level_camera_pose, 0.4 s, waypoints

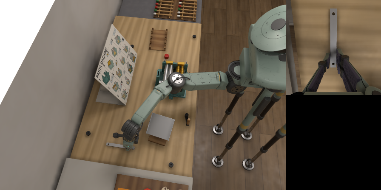R -111 1366 520, -12 99 2, 17 0 99, 17. Base. Camera 1387, -2 85 53, 100 2 0
R472842380488599502517500599017 B500500500

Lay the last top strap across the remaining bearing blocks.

R475823384488599502517500599000
